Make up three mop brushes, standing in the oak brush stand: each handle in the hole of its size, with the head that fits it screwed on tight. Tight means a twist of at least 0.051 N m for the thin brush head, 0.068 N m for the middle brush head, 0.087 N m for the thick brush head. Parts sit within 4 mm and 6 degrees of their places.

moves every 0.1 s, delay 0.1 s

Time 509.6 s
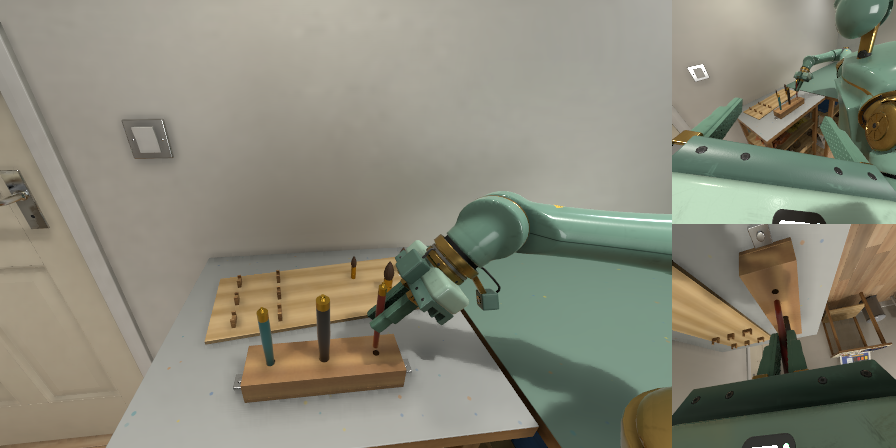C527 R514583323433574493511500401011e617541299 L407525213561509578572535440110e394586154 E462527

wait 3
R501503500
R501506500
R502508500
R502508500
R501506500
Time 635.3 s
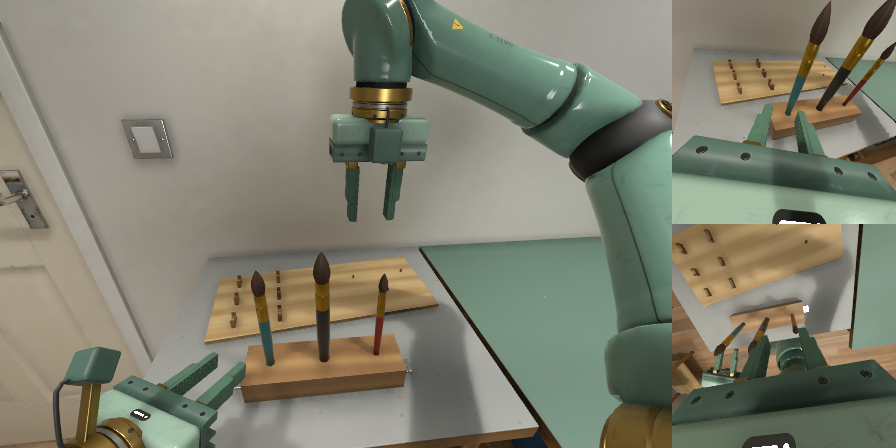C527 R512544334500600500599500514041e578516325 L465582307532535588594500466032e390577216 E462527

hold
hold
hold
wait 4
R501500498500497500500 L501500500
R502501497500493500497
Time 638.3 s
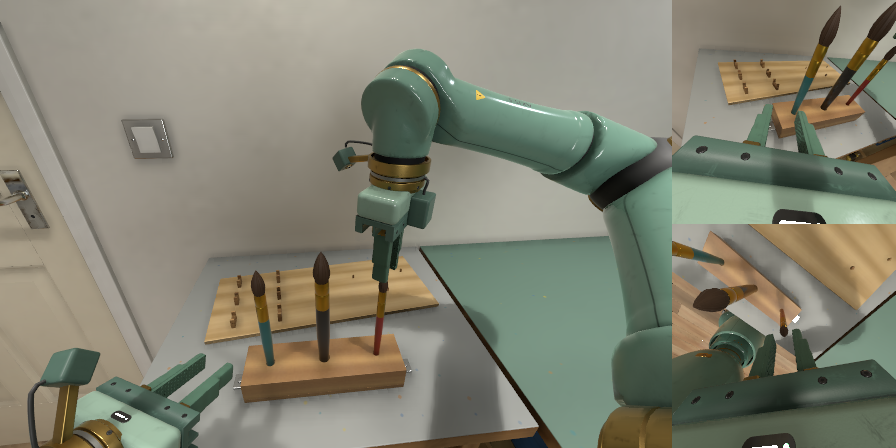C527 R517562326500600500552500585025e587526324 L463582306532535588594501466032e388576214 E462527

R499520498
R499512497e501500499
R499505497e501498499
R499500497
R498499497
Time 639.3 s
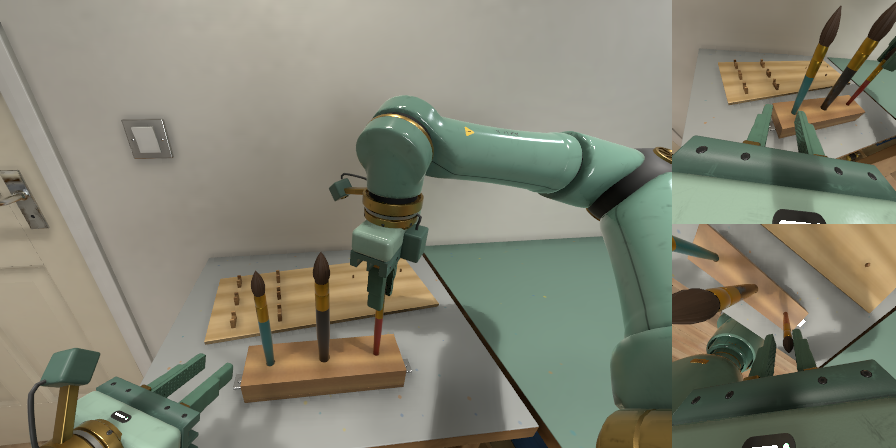C527 R516571323500600500552500586033e588528325 L463582306532535588594501466032e388576214 E462527

hold
R500498499500500500506
R501489500
R501478502
R500468506
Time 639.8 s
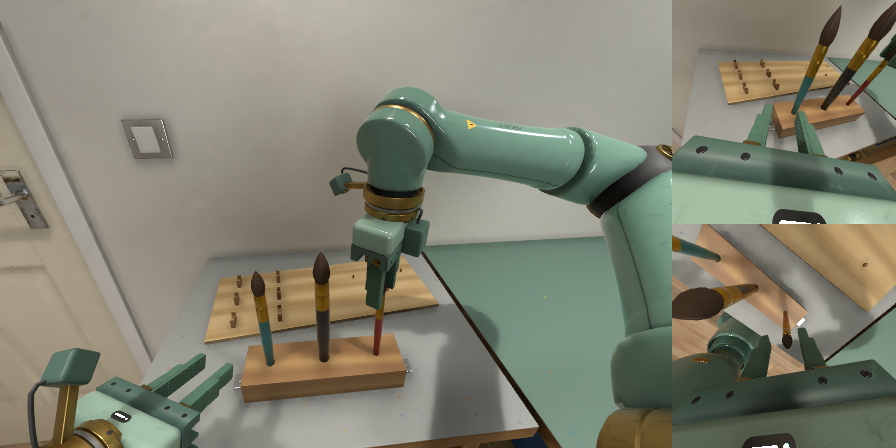C527 R516568324500600500552500585039e587528325 L463582306532535588594501466032e388576214 E462527

R498461509
R494459515
R491461519
R491469517
R493479512
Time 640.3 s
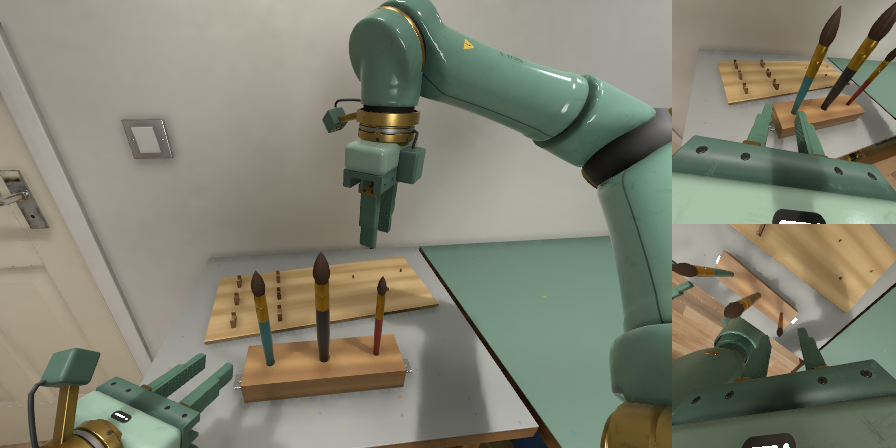C527 R513547331499600499552501585039e582518324 L463582306532535588594501466032e388576214 E462527

R497489506
hold
hold
hold
hold
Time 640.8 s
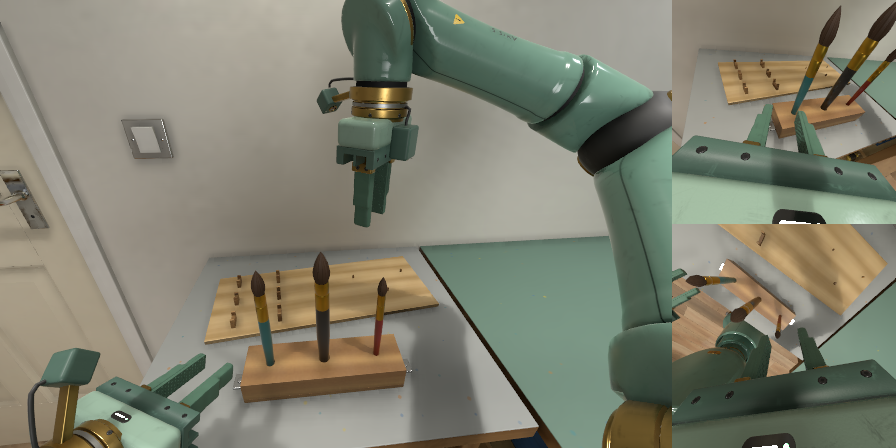C527 R512544334500600500552500585039e579514324 L463582306532535588594501466032e388576214 E462527

hold
hold
hold
hold
hold
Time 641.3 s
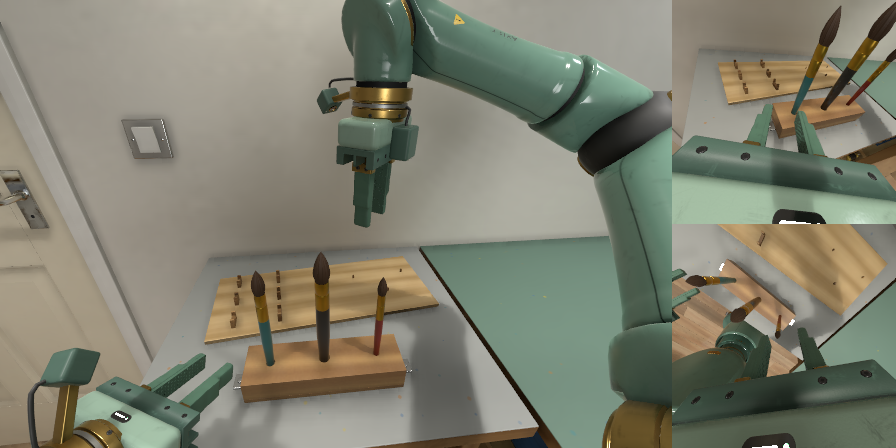C527 R512544334500600500552500585039e579514324 L463582306532535588594501466032e388576214 E462527

done
